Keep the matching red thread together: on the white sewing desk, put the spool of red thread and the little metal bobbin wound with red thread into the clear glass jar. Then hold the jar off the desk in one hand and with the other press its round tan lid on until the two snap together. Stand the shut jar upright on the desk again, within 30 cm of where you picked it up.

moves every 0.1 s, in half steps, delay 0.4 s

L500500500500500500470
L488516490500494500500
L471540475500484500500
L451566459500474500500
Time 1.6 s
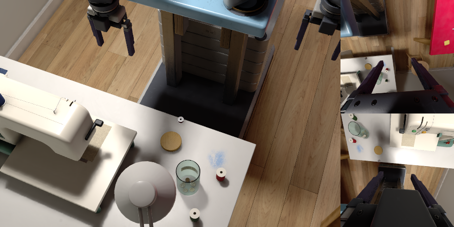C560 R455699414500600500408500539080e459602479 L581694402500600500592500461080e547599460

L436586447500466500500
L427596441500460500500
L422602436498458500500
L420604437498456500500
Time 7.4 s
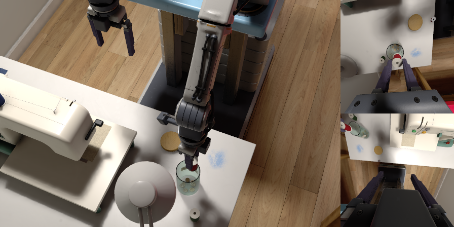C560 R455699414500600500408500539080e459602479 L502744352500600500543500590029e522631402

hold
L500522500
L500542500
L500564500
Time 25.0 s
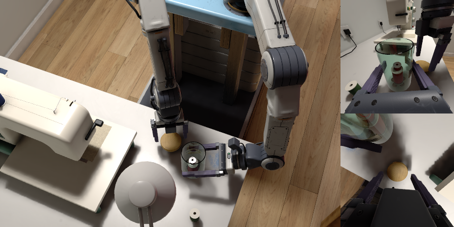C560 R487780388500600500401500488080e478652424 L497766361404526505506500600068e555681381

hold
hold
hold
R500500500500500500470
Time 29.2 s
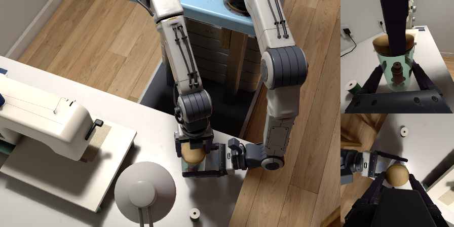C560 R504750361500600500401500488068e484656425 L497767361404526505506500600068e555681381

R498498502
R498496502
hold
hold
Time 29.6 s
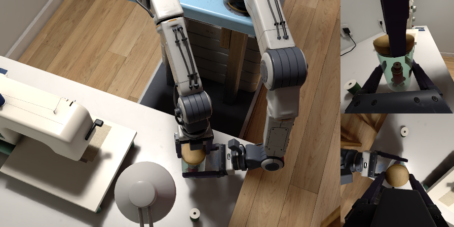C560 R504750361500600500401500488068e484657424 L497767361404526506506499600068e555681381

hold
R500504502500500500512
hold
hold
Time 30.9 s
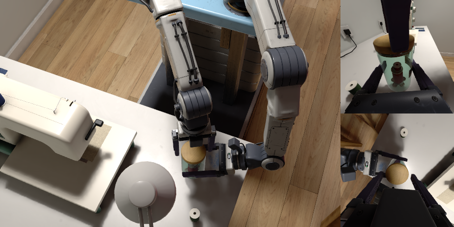C560 R504745361500600500401500488080e484654425 L497766361404526505506500600068e555681381

R428480559 L500528500
R439486551 L500526500
R449490543 L500522500
R467494527 L500518500
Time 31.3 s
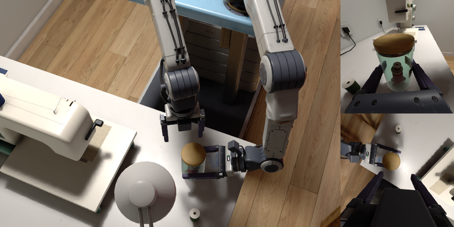C560 R496735367500600499401500488080e479640431 L497771361403526506506500600068e555684381

L500512500
R493498505 L500508500
hold
hold
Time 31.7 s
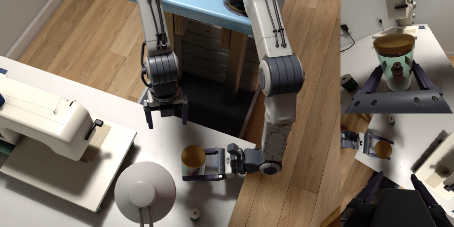C560 R486733375500600499401500488080e474630436 L497775361403526506506500600068e555689382

hold
L500500500500500500512
hold
hold
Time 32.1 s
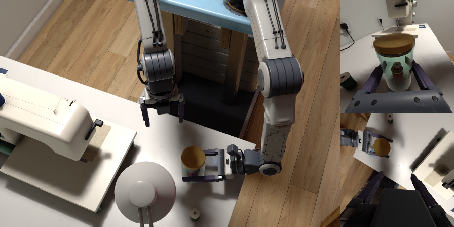C560 R485732376500600500401500488080e473629437 L497776361404526505506500600068e555691382

hold
L504498501
L520494500
L542488498
L563482498
L577476497
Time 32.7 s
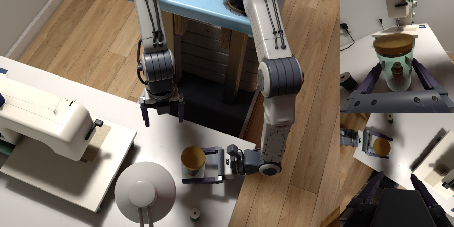C560 R485732377500600500401500488080e473629437 L497776361404526506506500600080e555691382

L579472496
L577470497
L567472497
L555476497
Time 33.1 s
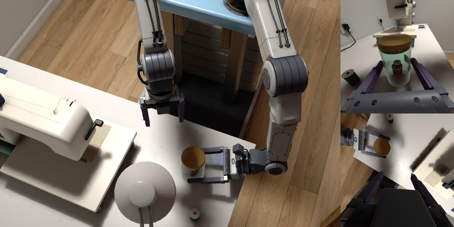C560 R485732376500600500401500488080e473629437 L502775361404526505506500600080e559690382

L536484499500500500500
hold
hold
hold
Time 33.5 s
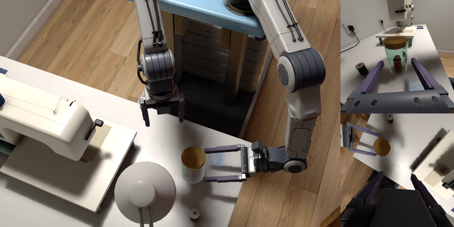C560 R485732377500600500401500488080e473629437 L514770360404526505505500600080e568686384

hold
hold
hold
hold
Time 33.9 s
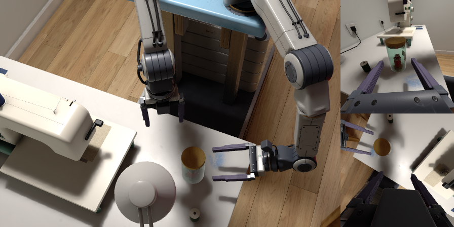C560 R485732377500600500401500488080e473629437 L519768360404526505505500600080e571685385

hold
hold
hold
hold
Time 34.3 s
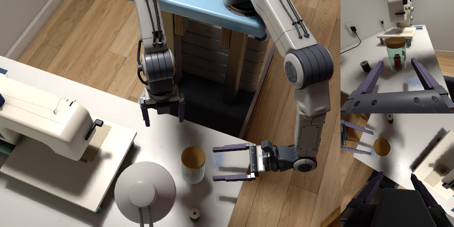C560 R485732376500600500401500488080e473629437 L519768360404526505505500600080e571685385

hold
hold
hold
hold
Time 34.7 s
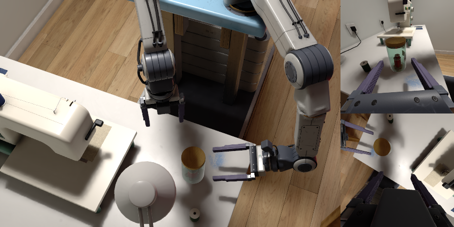C560 R485732376500600500401500488080e473629437 L519768360404526505505500600080e571685385

done
